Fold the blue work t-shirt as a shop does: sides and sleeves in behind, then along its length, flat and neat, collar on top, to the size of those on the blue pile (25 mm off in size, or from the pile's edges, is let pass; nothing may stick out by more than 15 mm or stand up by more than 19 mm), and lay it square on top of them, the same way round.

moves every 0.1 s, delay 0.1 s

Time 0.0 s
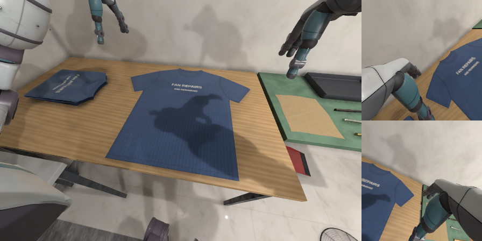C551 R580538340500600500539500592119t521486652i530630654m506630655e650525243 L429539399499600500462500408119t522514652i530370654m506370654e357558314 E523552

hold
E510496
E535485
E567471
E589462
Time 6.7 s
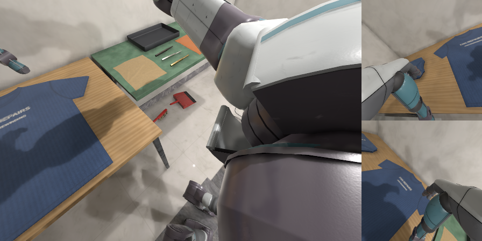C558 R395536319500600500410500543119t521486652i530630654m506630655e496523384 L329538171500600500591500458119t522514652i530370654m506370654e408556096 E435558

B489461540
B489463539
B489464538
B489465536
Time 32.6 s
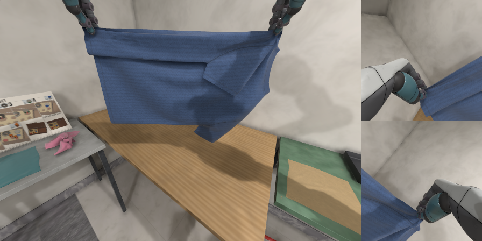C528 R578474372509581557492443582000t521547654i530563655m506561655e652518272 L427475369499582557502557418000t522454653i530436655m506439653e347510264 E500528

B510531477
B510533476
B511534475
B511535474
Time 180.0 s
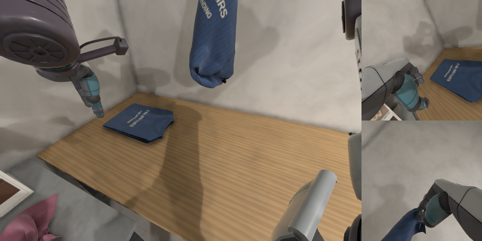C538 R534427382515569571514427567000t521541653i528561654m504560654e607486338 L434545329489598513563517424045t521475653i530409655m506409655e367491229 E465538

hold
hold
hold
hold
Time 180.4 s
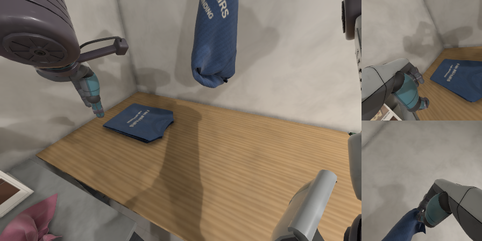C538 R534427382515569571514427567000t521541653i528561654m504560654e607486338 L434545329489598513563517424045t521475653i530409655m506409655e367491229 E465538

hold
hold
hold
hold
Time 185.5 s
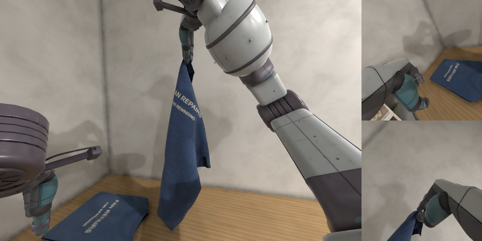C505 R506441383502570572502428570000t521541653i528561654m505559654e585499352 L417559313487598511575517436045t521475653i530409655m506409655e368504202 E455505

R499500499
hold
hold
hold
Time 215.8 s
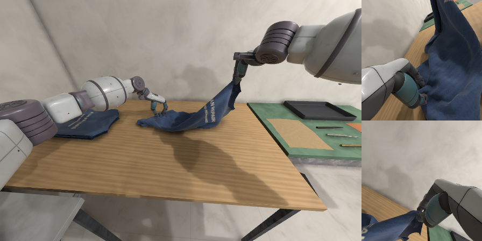C536 R569542403505591541511459591000t521541653i528561654m505559654e645507273 L463612427501600501413501450021t521464653i530422655m506423654e388549317 E504536

Lt500495500i500506500m500505500
Lt500495500i500505500m500504500
Lt500495500i500505500m500504500
Lt500495500i500506500m500505501
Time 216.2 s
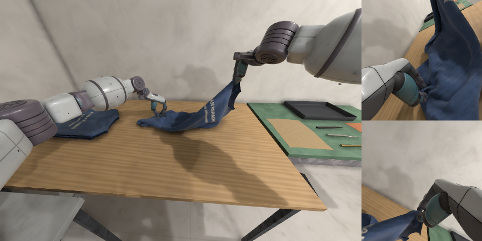C536 R569542403505591541511459591000t521541653i528561654m505559654e645507273 L462612427501600500413501450010t522459653i530429655m506429654e388549317 E504536

Lt500494500i500506500
Lt500494499i500507499m500505500
Lt500493499i500507498m500506499
Lt500497499i500504499m500506499
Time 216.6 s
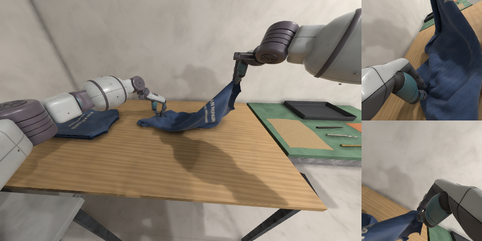C536 R569542403505591541511459591000t521541653i528561654m505559654e645507273 L463611427501600501413501450002t522456654i530434656m506433655e388549317 E504536

Lt500492498i500506498m500502499
Lt501481494i499514495m501505497
Lt503470488i499521491m501508495
Lt503467487i498522490m501510495
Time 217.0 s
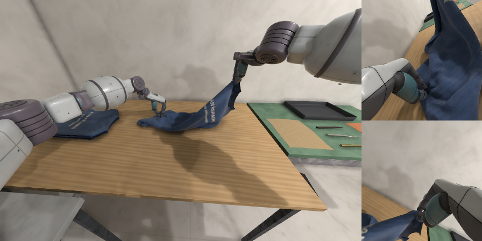C536 R569542403505591541511459591000t521541653i528561654m505559654e645507273 L462611427501600500413501450000t522455654i530435655m506435655e388549317 E504536

L499505500
hold
hold
hold
hold
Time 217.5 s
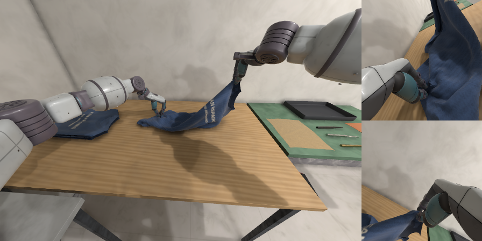C536 R569542403505591541511459591000t521541653i528561654m505559654e645507273 L462611427501600500413501450000t523455654i533436655m506436654e388549317 E504536

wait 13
R500499502 L499501500500499500500
R500497504 L498496500500497500500
R500494505 L497490500500496500500e494490497
R500492505501500500500 L496483500501496499500e493489498
R500490505 L494478501501495499500e492488497
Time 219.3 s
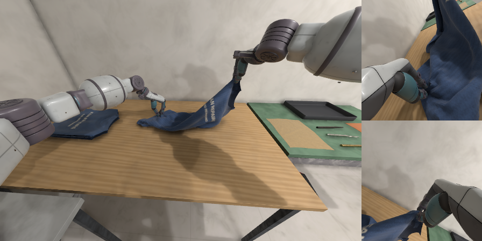C536 R569541404505591540510459591000t521541653i528561654m505559654e644506273 L462610426501600500415501447000t524455654i534436655m506436654e386547316 E504536

R501489506501500500500 L493476501501493499500e489487494
R501486508501499499500 L491473501501492498500e487486493
R500485508501499499500 L488471502502491497500e485485491
R499483508502500499500 L486468502503490497500
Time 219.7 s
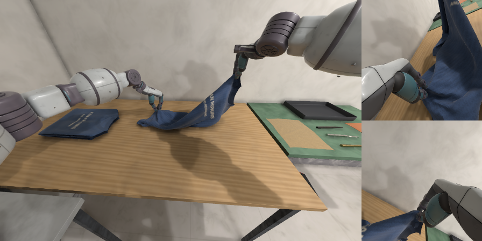C536 R570536407505591542510458590000t521541653i528561654m505559654e643504275 L458599427503600502421503439000t523455654i534436655m506436654e382541314 E504536

R500481508502500499500 L484466502503489497500
R500482508502499499500 L483468503503489497500
R500481508 L482468504503489497500
R500482508502500499500 L481469503503489498500e486483489
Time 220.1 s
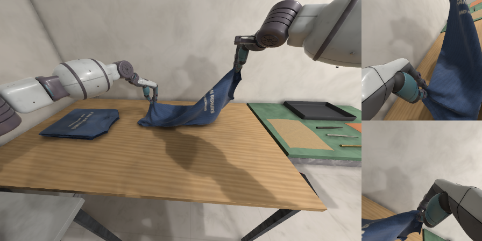C536 R570528411506590544508456589000t521541653i528561654m505559654e641502276 L452585429506600507432510427000t523454654i534436655m506438654e375535309 E504536

R500481507502500499500 L481469503504489498500e486481488
R500480507502499499500 L481468503504489497500
R500480507502499499500 L481467503504489497500
R500481507502500499500e496503506 L482466503504489497500
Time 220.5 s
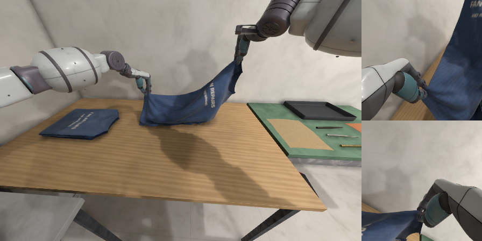C536 R570520414507588546507453588000t521541653i528561654m505559654e639500278 L444572430509599514446516418000t523453654i534436655m506438654e368529304 E504536

R500481506502500499500e497504505 L484466504504489498500
R501482507502500499500 L485465504504490498500
R500480507e497497501 L485464503505492498500e493485491
R499480506502500500500e494492503 L484463503506493499500t502469487
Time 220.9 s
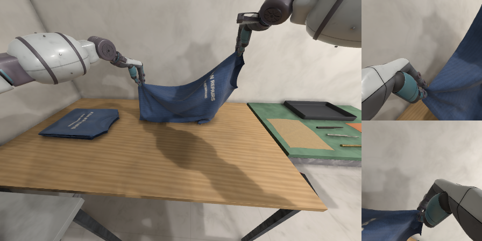C536 R570512417508587549506451587000t521541653i528561654m505559654e637499280 L437556432510597521460523411000t523453654i534436655m506438653e364523299 E504536

R500480506502500499500 L484462503506492499500
R501480506 L486462503505492499500
R501481507501499499500 L487462503505492499500
R500480507502499499500 L488461504506492498500
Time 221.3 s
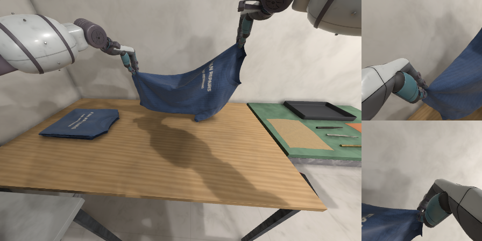C536 R570503420508586550505449586000t521541653i528561654m505559654e634497281 L430540434509595530471531409000t523453654i534436655m506438653e362517296 E504536

R500480506 L489460503506492498500e499485495
R500479505502500500500e494503508 L491460503505492499500
R500480505502500500500 L493458502506493499500
R501481506502500499500 L495458503506495499500
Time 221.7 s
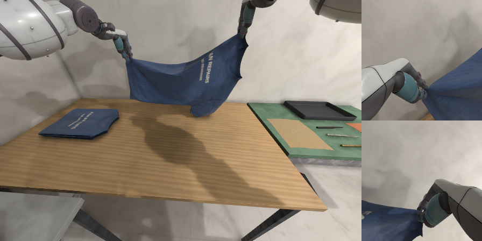C536 R570494422509585552504447585000t521541653i528561654m505559654e631495284 L425522436507592539483539410000t523453654i534436655m506438653e362511294 E504536

R500480506 L494457503506497499500
R500479506502500499500 L494456503506497500500e506484501
R500479505 L494456502505497500500e506483499
R501480504502500500500 L497456502505498500500e507484500
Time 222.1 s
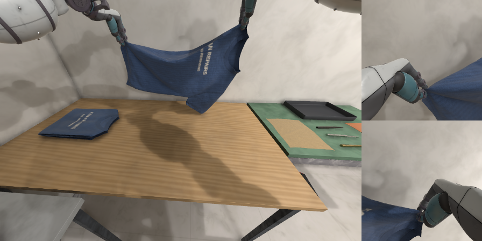C536 R570486425510584554503446584000t521541653i528561654m505559654e628493286 L422504437506588547489547413000t523453654i534436655m506438653e364506294 E504536

R501483504502500500500 L498459502505498500500
R500485504 L499464502505498500500
R500487504501499499500 L498469502504498499500
R500488503 L498473502504499499500
